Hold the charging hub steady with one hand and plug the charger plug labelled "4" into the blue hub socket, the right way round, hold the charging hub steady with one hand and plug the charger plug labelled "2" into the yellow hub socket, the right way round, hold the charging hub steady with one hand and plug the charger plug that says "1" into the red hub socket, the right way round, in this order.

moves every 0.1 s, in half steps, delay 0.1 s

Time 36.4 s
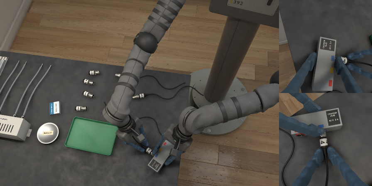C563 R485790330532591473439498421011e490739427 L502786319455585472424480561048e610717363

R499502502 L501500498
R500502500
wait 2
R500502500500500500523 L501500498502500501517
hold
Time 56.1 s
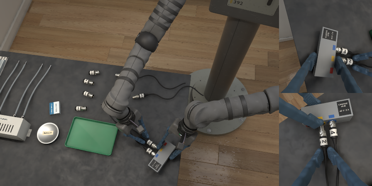C563 R485790339535590475440501420011e492745432 L507787324455585471422479560049e617715358

R506498496
R506500496
R504500495
R506502496
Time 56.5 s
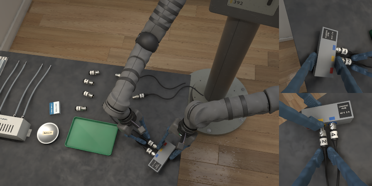C563 R487790338535590475440501420011e492745432 L507787324455585471422479560049e617715358

R507500494 L498498499
R507500494 L497498501
R507500494
R506500496 L497500503
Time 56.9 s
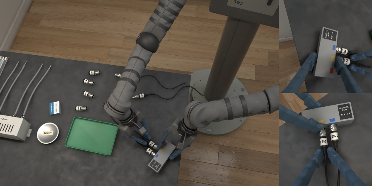C563 R487790337535590475440501420011e492745431 L507787324455585471422479560049e617715359

R506500496
hold
R503500497500500500500
hold
R503500497
R507500494500498500500 L493500506
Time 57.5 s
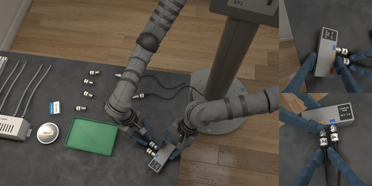C563 R488790337535590475440501420011e493745431 L507787324455585471422479559049e617715359

R510500492498496499500 L490500507
R514502489 L489500510
R515502487497496497500 L486500511
R517502486498494495500 L485500515
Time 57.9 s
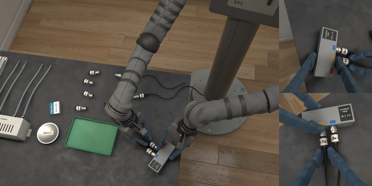C563 R488790336535590475441500419011e493745430 L507787324456585470422480559049e616714359

R518500484498490495500 L482500516
R519498487500490500500
R519496487503496503500 L479498517
R521496492503504503500e515508496
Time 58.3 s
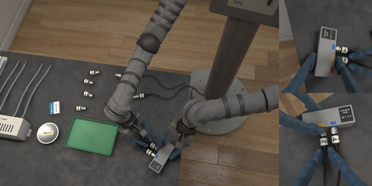C563 R488790335536590477444501417011e493743428 L507787324458585470421482559048e615714359

R521500496500510500500
R524502495496510494500
R520504494493504490500
R519504491494496493500 L483498514
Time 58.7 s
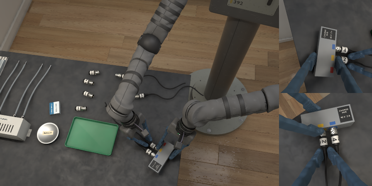C563 R488790336534590475440501420011e494745430 L507787325457585470422482560048e615714359

R517502492499494497500 L485498513
R512500497 L490498508
R509502500500498500500 L497498503
R505502504500500500500 L501498498
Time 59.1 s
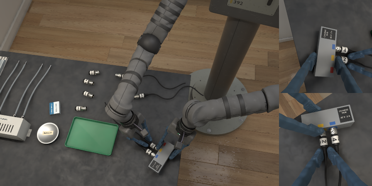C563 R488790336535590475441500419011e494745429 L507787325457585470422481559048e616714359

R502504505 L504498495
hold
R501504503 L501498498
R501504503
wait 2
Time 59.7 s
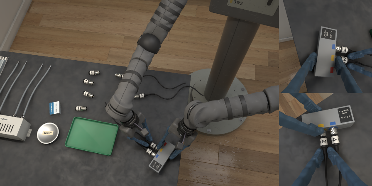C563 R489790336535590475441500419011e494745430 L507787325456585471423480560048e617715359

R501504503500500500510 L499498497501498503517
R501504503500500500507
hold
hold
hold
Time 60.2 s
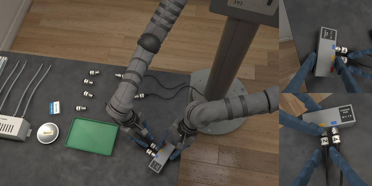C563 R489790336535590474441500419019e494746430 L507786324455585471423479560065e617715358

hold
R494490504 L499488502
R484470512 L499466502
R479446523502508501500 L500440504506500505500
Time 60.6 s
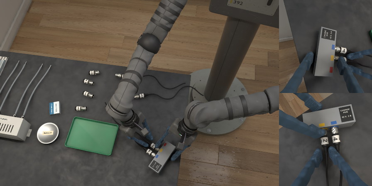C563 R488788337535590474441500419018e493745431 L507784324455584471423479560065e617714358

R483430534503520503500 L502420510518504513500
R492432547506538505500 L503408519535508525500
R497446560510560507500e470522567 L502402529549512537500
R497464569514578508500e471524575 L501406538562514548500
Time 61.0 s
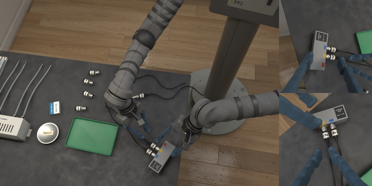C563 R486776344526592470425500434018e487747439 L507769328444582488429459557065e626711354

R498476572516588507500e471516570 L500412539568514554500
R498486574517590506500e467502560 L500420539569516555500
R498492574519592502500e463490549 L498426539569516555500
R498496572520592500500e460478539 L494434539566514554500
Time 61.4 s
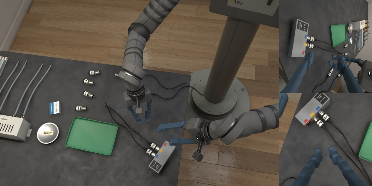C563 R486773358505595470401500483018e482749451 L507754335421557523453420536065e634721354

R498498572521592498500e456466530 L486446540561512549500
R498502572520592496500e451456526 L485464533546510538500
R498504572519594493500e449448525 L489482519
R499506570517594492500e450444524 L495494506510502511500
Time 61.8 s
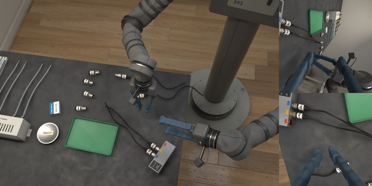C563 R486773370493598482408501540018e474742457 L505746340413528541475404512065e631730359

R501506571518594490500e454442525 L499498502503500503500
R501510571515592487500e458448529
R501514571514592484500e463454538
R502522564512588483500e470466543
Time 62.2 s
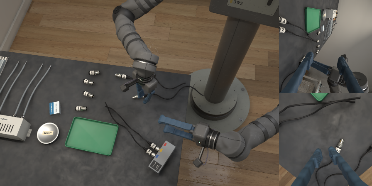C563 R486774383493600495445501583018e466733462 L505746340413526542477403511065e631731360

R503528556509580484500e480480546
R503528543506560487500
hold
hold
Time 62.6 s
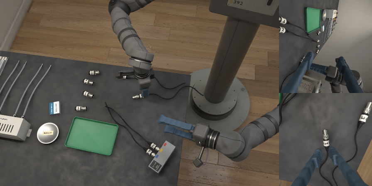C563 R486779391500600500481500598018e463730469 L505746341413526542477403511065e631731360

R500502500500502500500
hold
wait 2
R500508500500500500512
R500520500
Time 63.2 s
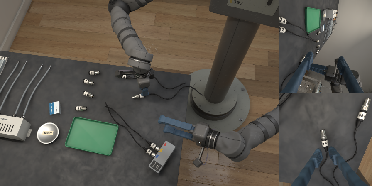C563 R486779391500600500482500598018e463731469 L505746340413526542477403511065e631731360

R500532500
R502538501
R500540500
R500540500
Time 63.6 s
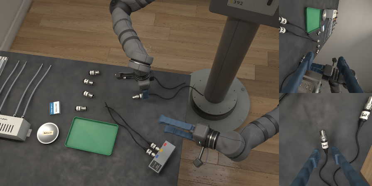C563 R486785391500600500482500598030e465734470 L505746340413526542477403511065e631731360

R500536500e515526507
R500530500
R502520501
hold
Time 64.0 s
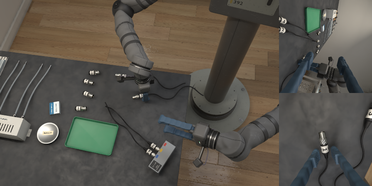C563 R486791391500600500482500598030e467738471 L505746340413526542477403511065e631731360

hold
hold
R500502500500500500490 L500500500500500500475
R500502500500500500490
R500502500500500500490
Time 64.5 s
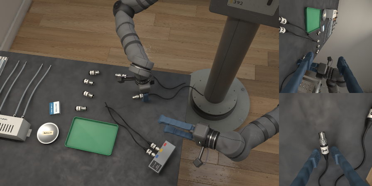C563 R486791391500600500482500598030e467738471 L505746341413526542477403511065e631731360

hold
hold
hold
hold
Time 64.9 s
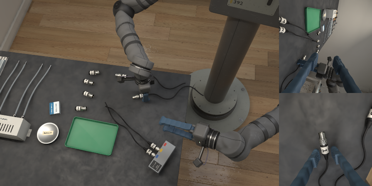C563 R486791391500600500482500598029e467738471 L505746341413526542477403511040e631731360

R500502500500500500479
hold
hold
hold
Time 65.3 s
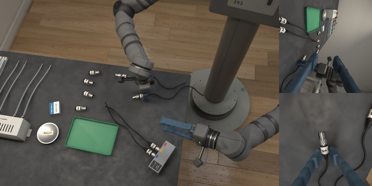C563 R486791391500600500482500598018e467738471 L505746341413526542477403511040e631731360

hold
R500488500
R501464498 L497502501
R500434491500494500500
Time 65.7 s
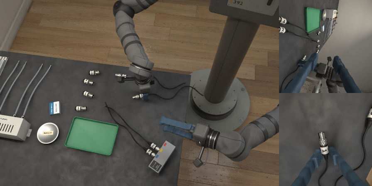C563 R487790391500600500482500598017e466737471 L505746340413526542477403511040e631731360

R500410480500488500500e478454466 L497502501
R498406471501472503500e483454455 L497500501
R497414463500454504500e492464450 L497500503
R498428462499440506500e498476451
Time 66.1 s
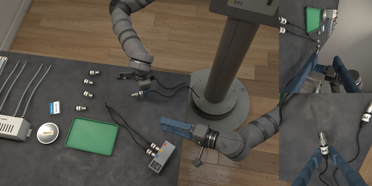C563 R486777388499600499475501597017e463730467 L505746341413526542477403511040e631731360

R498442462498432505500e504488456 L497502501
R498454462496428505500e503488464 L497502501
R498462462495428506500e502488470
R499468464493428506500e500484476 L497500503
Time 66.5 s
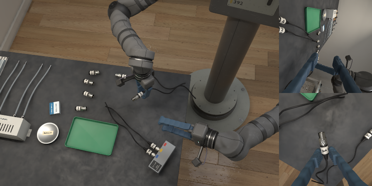C563 R486765381496600497434500575017e464726457 L504746341413526542477403511040e630731360

R500470465493428506500e502490481
R499474464492426503500 L497500503
R499476464492426503500e508506482 L497500501
R499480464492428503500e507506484 L497502501
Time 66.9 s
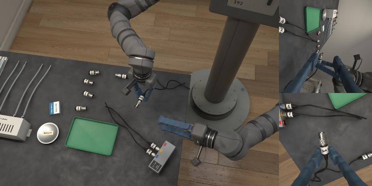C563 R486760374496599490408500539017e465726454 L504746341413526542477403511040e630731360

R500480465492428503500e513510482 L497502501
R500482465491428500500 L497500501
R500484465491426500500e516514479 L497500501
R501488463492426499500e512508477 L497500501
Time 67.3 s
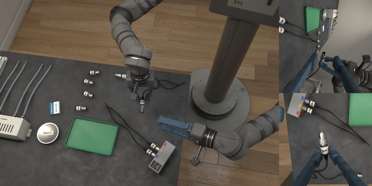C563 R486756368501599485400500494017e467728450 L503747342413526542477403511040e630731361

R501488463492426499500e517508472 L497500501
R501488463493428497500e516502470 L497502501
R501488463493428497500e514498469 L497502501
R501490463493428497500e515494463 L497500501
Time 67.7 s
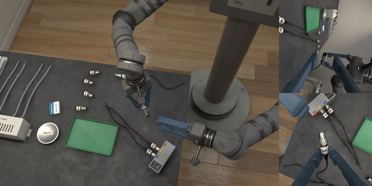C563 R486754361511598483413501450017e470728445 L503747342413526542477403511040e629731361

R502492461493426497500e514486460 L497500501
R502496457494430495500e519484454 L497500501
R502500452494438495500e520478450 L497500503
R500502461495454496500e516480459 L497500501
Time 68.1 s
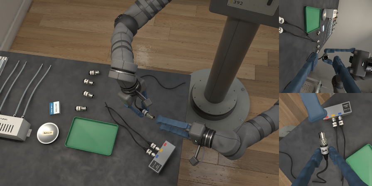C563 R486753354520597487443501418017e473725436 L502747342413526542477403511040e629731361

R502500477
hold
hold
hold
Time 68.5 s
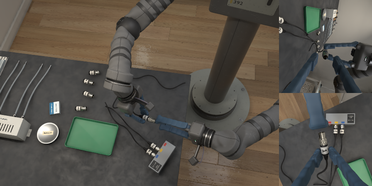C563 R486753350524597489457500410017e474723434 L502747342413526542477403511040e629731361

R497500501500500500500
hold
hold
R500500500 L489504506481506509500
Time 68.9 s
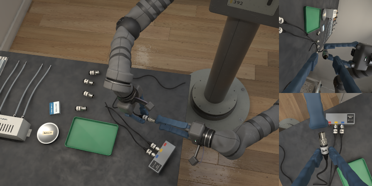C563 R486753350524597489457500410017e474723434 L502747342413526542477403511040e629731361

L477508512461512518500
L463512519451516522500
L456514520453516521500
L456512520467510516500
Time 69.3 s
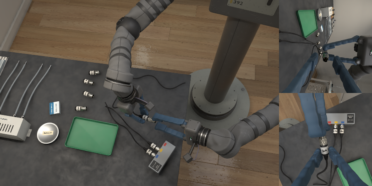C563 R486753350523597489457500410017e474723434 L496749345413526542490408537040e623730363

L463512519481506509500
L477508512491502505500
hold
hold
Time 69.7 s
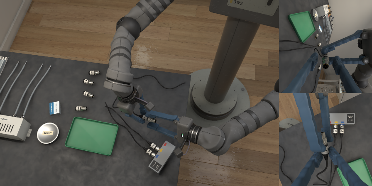C563 R486753350523597489457500410017e474723434 L491750347413526543495411545040e618730365

hold
L501500498500500500460
hold
hold
hold
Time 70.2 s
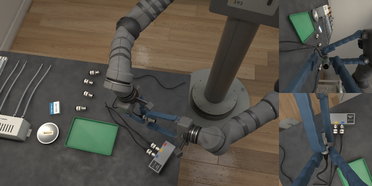C563 R486753350523597489457500410017e474723434 L491750347413526543495411545025e618730365

hold
L500500500
hold
hold
R500500500500498500513
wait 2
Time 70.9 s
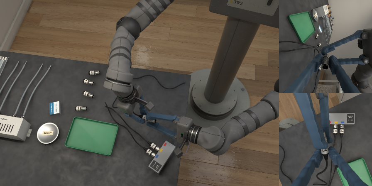C563 R486753350523597489457500410017e474723434 L491750347413526542495411545017e618730365

R502500501500500500500
hold
R500500500
R497502501497500492500 L500500500512496492500
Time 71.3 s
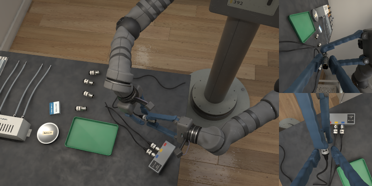C563 R486753350523597489457500410030e474723434 L491750347413526543495411545017e618730365

R495502502491500481500 L500500500534488482500
R489504504486500467500 L500500500557482471500
R489506506481502459500 L500500500573478465500
R487506505478502457500 L500498500578476463500
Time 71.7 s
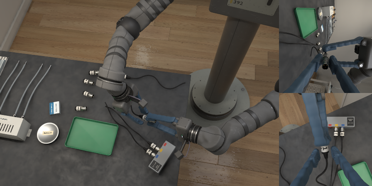C563 R485754350539590482457501410030e473727438 L491750347413527542478404516017e618730364

R489504506479502460500 L500500500575478464500
R489502504483500468500 L500500500557482471500
R495502502491500481500 L500500500532490483500
hold
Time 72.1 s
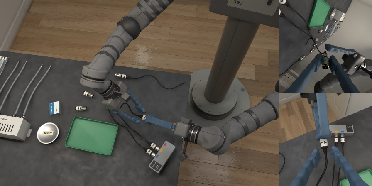C563 R483754351557578473457500410030e474733442 L491750347413527542461411477017e619729364

hold
hold
hold
R500500500500500500470
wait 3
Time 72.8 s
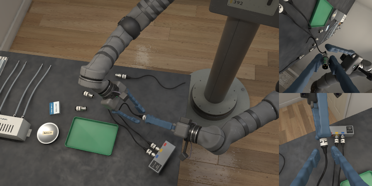C563 R483754351557577472457500410029e474733442 L491750347413527542461411477017e619729364

hold
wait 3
L500500500500500500540
L500500500500500500540
L500500500500500500540
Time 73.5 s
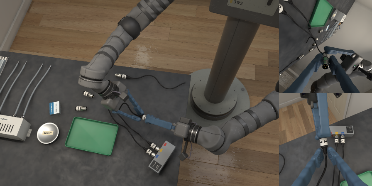C563 R483754351557577472456500410011e474733442 L491750347413527542461411477017e619729364

L500500500500500500540
L500500500500500500540
L500500500500500500517
hold
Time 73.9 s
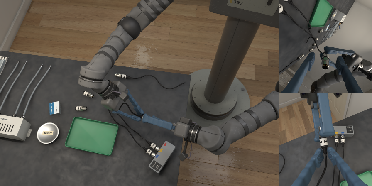C563 R483754351557577472456500410011e474733442 L491750347413527542461411477057e619729364

hold
hold
hold
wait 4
L514496493
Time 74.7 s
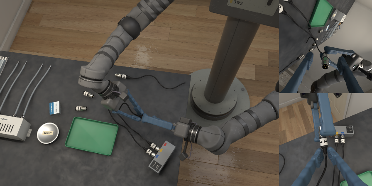C563 R483754351557577472456500410011e474733442 L491750347413527542461411477066e619729364

L536488483
R500506500501502503500 L557490466495500498500
R497518501502504505500e509512500 L567502453486502492500
R493532501505506509500 L560520450470502484500
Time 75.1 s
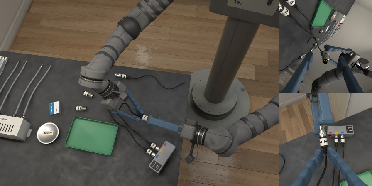C563 R483755351556578472456500410011e474733443 L500749342414530541460411480066e626729360

R494544499507508510500 L543538453451504473500e526460472
R496550498507510514500 L525550459437504465500
R499560497510512518500 L515556461428504459500
R500566496512514518500 L511558461425504457500
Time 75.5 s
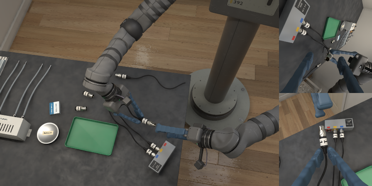C563 R482764351548583473451500413011e476737443 L506757334423558527443419511066e630721355

R504568491512516518500 L508556462423504457500
R507566490510514516500 L505558465425504457500
R509556491509512515500e526524492 L504558467425504457500
R509546489508508512500 L503562469429502462500
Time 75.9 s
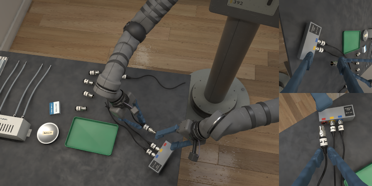C563 R483776349537589475443501418011e480741442 L507768328442581496426449545066e625710354

R511538490505506509500 L501562474437502465500
R511526490504504506500 L501552483454502475500
R507514494 L500530491
hold
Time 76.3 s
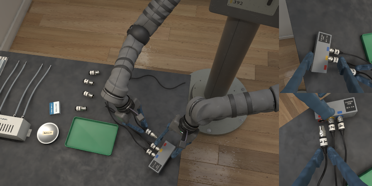C563 R485781348533592477441501419011e483744441 L507777324455585471421478557066e617706356

hold
L500500500498500499500
L500500500
hold
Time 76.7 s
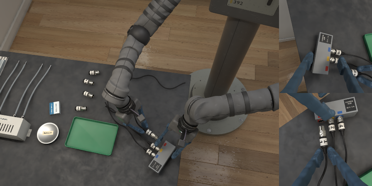C563 R485782348532592477441501420011e483744441 L507777324456584470421479557066e617706356

hold
L500516500
L501530498
L501540498
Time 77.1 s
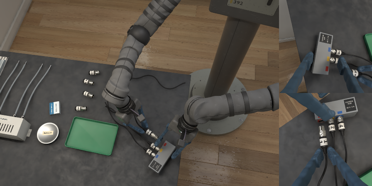C563 R485781348532592477441501420011e483744441 L507780324456585470421479557066e617707357

L501536498
L500530500
L500524500
L500516500
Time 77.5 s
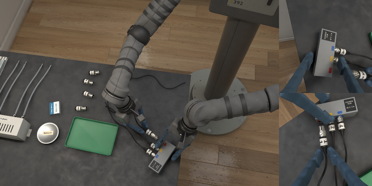C563 R485781348532592477441501420011e483744441 L507785324456585470421479557066e616711358

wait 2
L500500500
hold
L500500500500500500460
R503506497501500498500 L500500500500500500460
R506512496 L500500500500500500460
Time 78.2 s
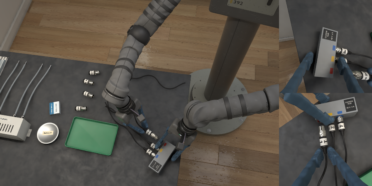C563 R485781348532592477441501420011e483744441 L507786324456584470421479557066e616711358

R510520493502500496500
R510526493502500496500 L500500500500500500460
R513530491502500495500 L500500500501500498490
R515530487502500495500 L500500500501500498490
